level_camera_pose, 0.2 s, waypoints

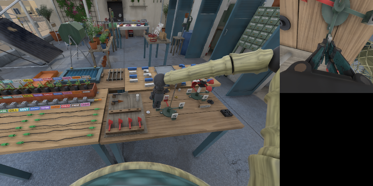R 124 584 515, 0 100 0, 11 0 -99, 5. Base. Camera 677, 0 66 75, 100 0 0
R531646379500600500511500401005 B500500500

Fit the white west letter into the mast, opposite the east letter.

R531647379499600500511500401019
